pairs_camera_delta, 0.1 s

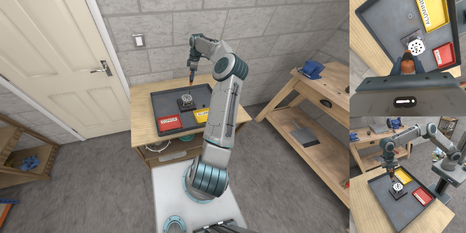R 125 -288 834, -1 61 79, -14 78 -61, 31. Base. Camera 756, 0 -61 -79

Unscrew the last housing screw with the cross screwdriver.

position x=+1 y=+1 z=+0 rotation rx=-0.5 ry=+18.0 rz=+23.4 grip=-31 | base forward=+0 left=+0 turn_left=+0.0
